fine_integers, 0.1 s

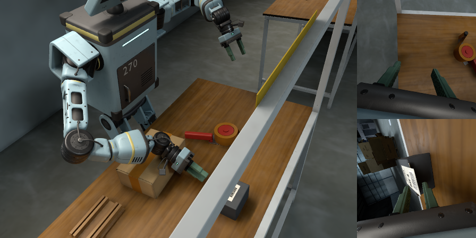R 549 -242 89, 90 1 -44, -44 1 -90, 28. L 403 390 253, 53 -14 -84, -26 -97 -1, 70. Base. Camera 918 -818 967, -47 60 -65, 83 54 -10
54935,-24236,8930,-15344,15309,-9436,2785,40250,39040,25328,29225,-3875,8650,6997,0,0,0

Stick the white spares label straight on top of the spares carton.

56369,-24339,8175,-15343,15305,-9456,2785,40258,39040,25317,29225,-3877,8651,6997,-10,10,-1
